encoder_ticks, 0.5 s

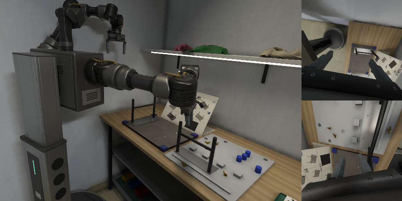R joints 111 98 -101 119 -84 -7 22, 362 -590 198, 31 -5 -95, -95 2 -31, 40. L joints 152 -4 -118 80 -72 66 53, 450 20 527, 0 0 -100, 90 -43 0, 110. Torso joints 760. Base. Camera -543 -849 573, 83 47 -29, 51 -86 6
3306,3159,896,3400,1096,1964,2301,40,3773,2004,702,2963,1227,2797,2649,110,760,0,0,2048

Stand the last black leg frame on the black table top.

3070,3308,1028,3371,1226,1954,2317,40,3772,2003,698,2960,1229,2799,2646,110,760,0,0,2048
